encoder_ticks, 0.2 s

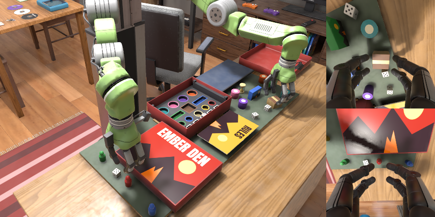R joints 31 31 5 75 122 147 91, 524 -438 928, 0 0 -100, 100 -1 0, 26, tips 18 -21 146, 18 21 147, -18 21 147, -18 -21 147. L joints 3 33 20 40 141 114 -62, 635 247 859, -1 0 -100, 93 -37 -1, 53, tips 18 34 146, 18 -34 147, -18 -34 147, -18 35 147. Torso joints 760. Base. Camera 969 -731 1546, -55 54 -63, 70 71 0
2401,2403,2110,2903,3437,3718,3081,26,18,-21,146,18,21,147,-18,21,147,-18,-21,147,2078,2426,2272,2507,3651,3349,1337,53,18,34,146,18,-34,147,-18,-34,147,-18,35,147,760,0,0,2048

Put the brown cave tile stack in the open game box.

2402,2402,2110,2904,3437,3718,3080,26,18,-21,146,18,21,147,-18,21,147,-18,-21,147,2078,2433,2253,2502,3666,3320,1352,53,18,34,146,18,-35,147,-18,-34,147,-18,34,147,760,0,0,2048
